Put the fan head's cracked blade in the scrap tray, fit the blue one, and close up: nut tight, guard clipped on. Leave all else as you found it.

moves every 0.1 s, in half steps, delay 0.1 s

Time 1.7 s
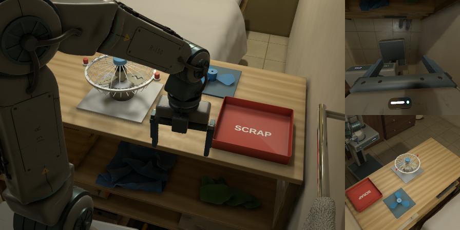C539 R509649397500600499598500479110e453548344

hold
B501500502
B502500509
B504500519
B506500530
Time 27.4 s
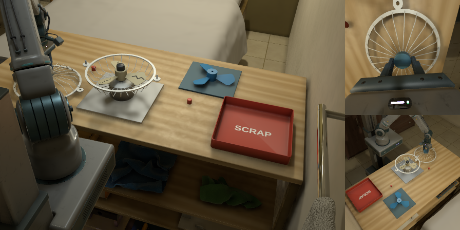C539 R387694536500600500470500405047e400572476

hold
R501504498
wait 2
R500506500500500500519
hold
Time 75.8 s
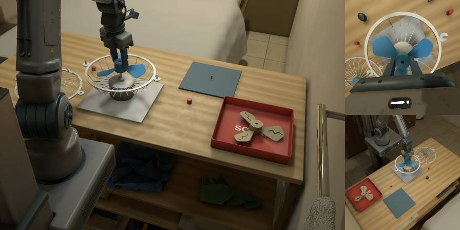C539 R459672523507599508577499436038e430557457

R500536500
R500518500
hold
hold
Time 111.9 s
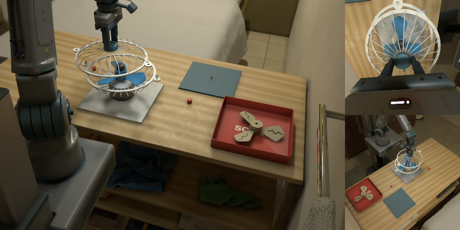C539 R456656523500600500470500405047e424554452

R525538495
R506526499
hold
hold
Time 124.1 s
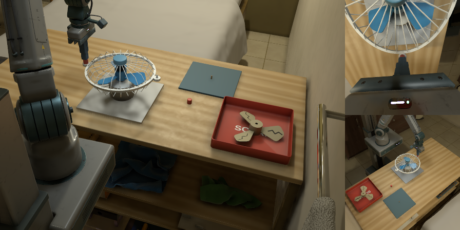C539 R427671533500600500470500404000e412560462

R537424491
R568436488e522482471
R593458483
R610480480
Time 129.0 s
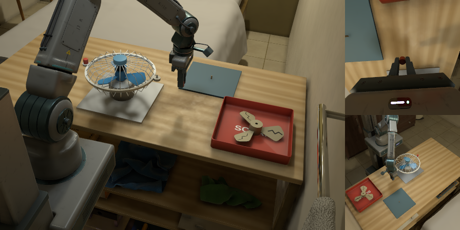C539 R510681515501600500470501405017e448570474

R425430490
R429438491
R442462493
R460488495
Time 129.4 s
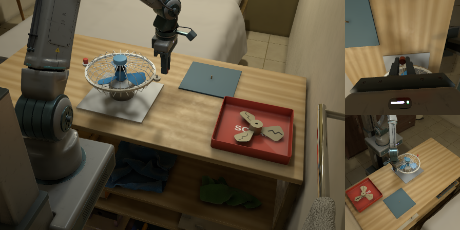C539 R496668513501600500470500405017e438561464

R478516497
R491530499
R498526499
hold
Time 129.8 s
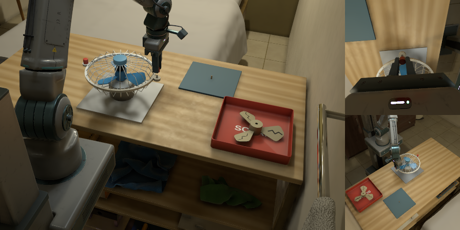C539 R491671512500600500470500405017e437561465

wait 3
R500500500
hold
hold
R500508500
R500514500
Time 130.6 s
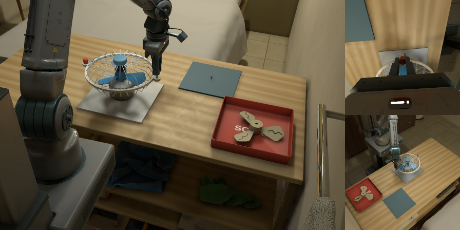C539 R492671512500600500470500405017e437561465

R499520502e499508516
R499520502
R500514500
R501506498
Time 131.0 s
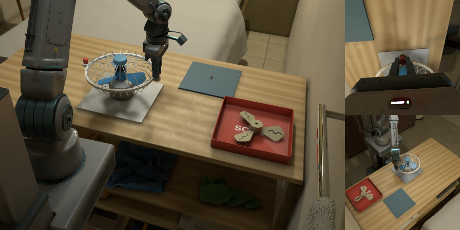C539 R491675512500600500470500405017e437563468

hold
hold
R500502500500498500521
hold
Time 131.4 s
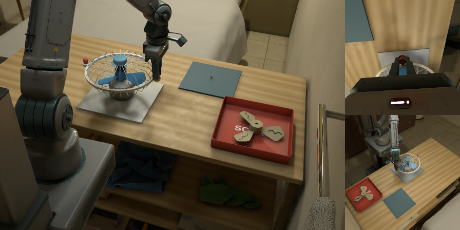C539 R492675512500600500470500405021e438563468

hold
hold
R498494499
R500482500
R500472500
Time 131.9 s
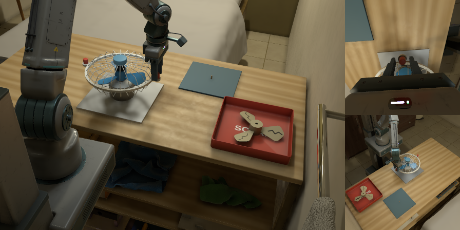C539 R491675512500600500471500404038e437562467

R500470500
R500478500
hold
hold
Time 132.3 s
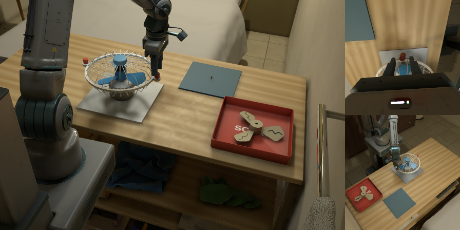C539 R491670512500600500471500404038e437561465

hold
R500500500500500500462
hold
hold
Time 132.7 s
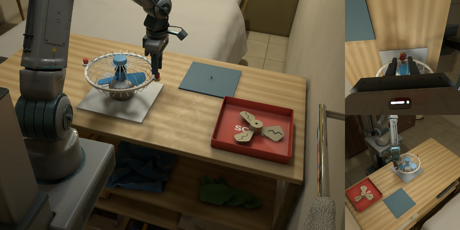C539 R491670512500600500471500404000e437561465

hold
R500504500
R500514500
R500516500
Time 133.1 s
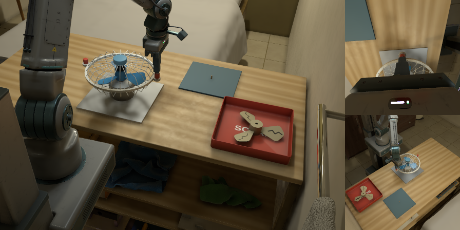C539 R491671512500600500471500404000e437561465

R500510500
hold
hold
R500510500
R500518500
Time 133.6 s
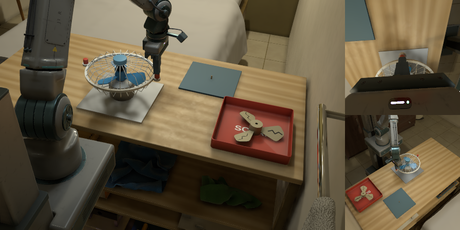C539 R492671512500600500471500404000e437561466

R500526500
R500530500
R500530500
hold
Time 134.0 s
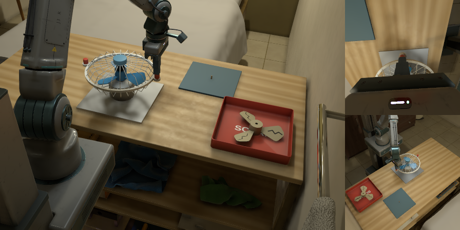C539 R491672512501600501470501404000e437561466

hold
R500502500
R499472497
R498436489
R492410473500502500540
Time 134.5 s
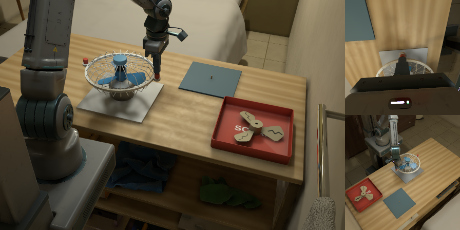C539 R491667512500600500470500404000e436560463

R484418448500500500540
R477436429500500500540
R477454427500500500540
R482468440499500502540
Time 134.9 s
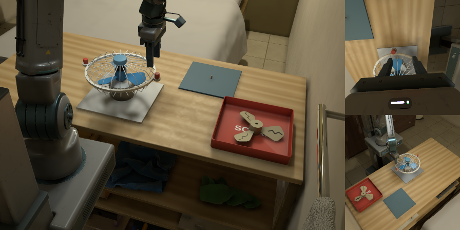C539 R488653500501600501470501405081e433552445

R491484467499500502529
hold
hold
hold
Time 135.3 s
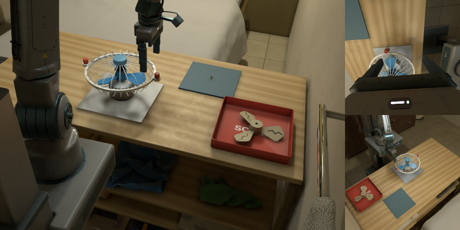C539 R486650495500600500470500405110e432550439

hold
hold
hold
hold
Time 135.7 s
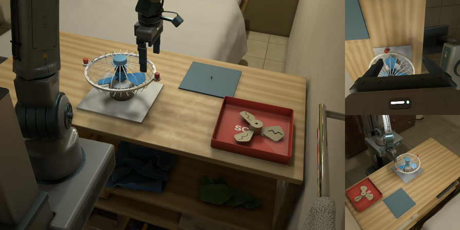C539 R486651496500600500470500405110e432551440

hold
hold
hold
hold
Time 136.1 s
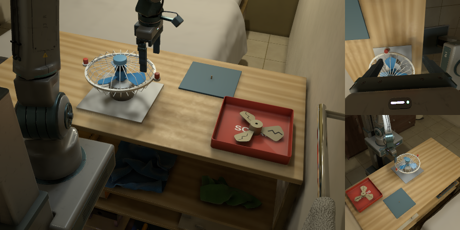C539 R486651496500600500470500405110e432551440

done
